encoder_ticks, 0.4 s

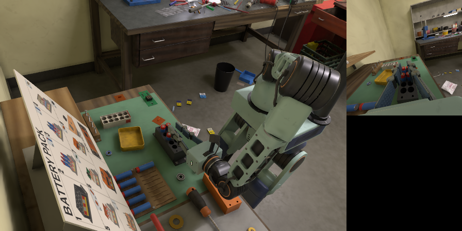R joints -43 59 -12 119 -54 77 -11, 364 -79 109, 4 -99 -10, -100 -5 5, 20. Torso joints 370. Base. Camera 790 469 795, -44 -60 -67, -85 51 11
1556,2722,1910,3397,1434,2927,1922,20,370,0,0,2048

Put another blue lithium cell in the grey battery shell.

1619,2545,1941,3508,1272,2750,1728,20,370,0,0,2048
